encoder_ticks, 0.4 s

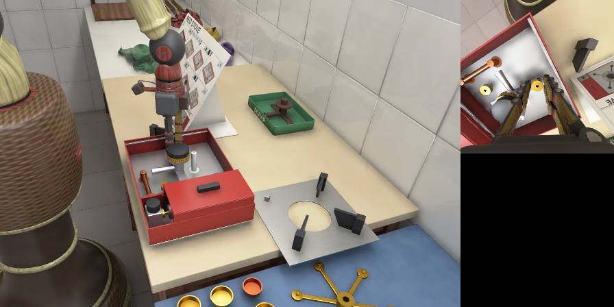R joints 12 9 42 104 0 24 2, 471 -92 53, 0 0 -100, 25 97 0, 30. Torso joints 250. Base. Camera 473 -925 632, 15 80 -58, 99 -15 5
2185,2152,2525,3235,2052,2324,2070,30,250,0,0,2048

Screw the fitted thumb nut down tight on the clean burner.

2186,2153,2525,3232,2054,2328,1426,30,250,0,0,2048
